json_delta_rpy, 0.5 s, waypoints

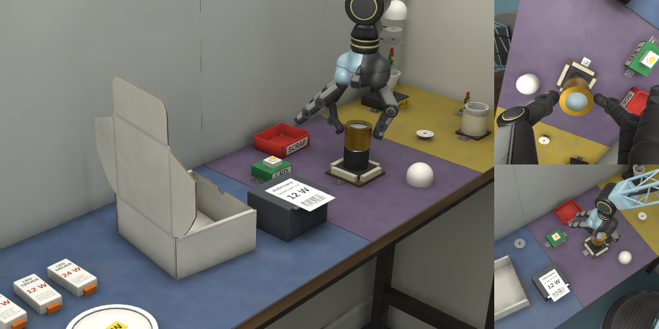R 530 -74 115, 0 -1 -100, 100 1 0, 63, tips 0 -44 176, 30 125 157, 0 42 178, -30 124 157. Camera 198 1558 820, 31 -85 -44, -94 -34 1

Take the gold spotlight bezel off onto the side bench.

{"arm": {"position": {"x": -0.2, "y": 0.7, "z": -0.4}, "rotation": {"roll": -0.2, "pitch": 0.2, "yaw": -52.2}, "thumb": {"thumb_x": 0.0, "thumb_y": -0.4, "thumb_z": 0.0}, "index": {"index_x": 0.0, "index_y": 0.0, "index_z": 0.3}, "middle": {"middle_x": 0.0, "middle_y": -0.1, "middle_z": 0.2}, "ring": {"ring_x": 0.0, "ring_y": -0.4, "ring_z": 0.2}}}
